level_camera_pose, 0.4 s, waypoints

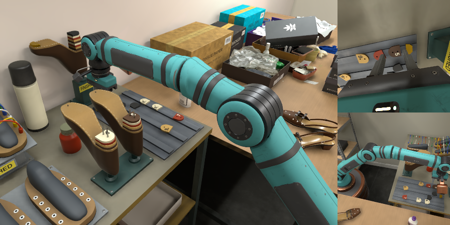R -226 555 849, 0 100 0, -79 0 62, 48. Base. Camera 622, 2 57 82, 100 -3 0
R443639462500600500421500562048 B500500500

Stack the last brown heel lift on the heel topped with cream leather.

R443648463500600500421500562048
